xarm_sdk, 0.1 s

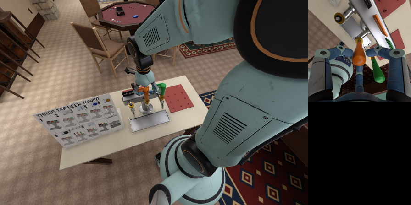R 355 45 341, 0 0 -100, 16 -99 0, 34, tips 0 -25 132, 22 12 132, -22 12 133. Base. Camera 29 176 788, 46 -26 -85, -49 -87 0
arm.set_servo_cartesian([354.6, 44.9, 341.0, 179.9, -0.1, 9.3])
arm.set_gripper_position(201)
arm.move_thumb(0.0, -25.1, 132.0)
arm.move_index(21.5, 12.1, 132.2)
arm.move_middle(-21.7, 11.8, 132.7)
base.move(0.0, 0.0, 0.0)

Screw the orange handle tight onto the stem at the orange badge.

arm.set_servo_cartesian([354.8, 44.7, 340.9, 179.9, -0.1, 37.3])
arm.move_thumb(0.0, -24.5, 131.9)
arm.move_index(21.1, 11.6, 132.1)
arm.move_middle(-21.8, 12.0, 132.7)
base.move(-0.2, 0.0, 0.0)
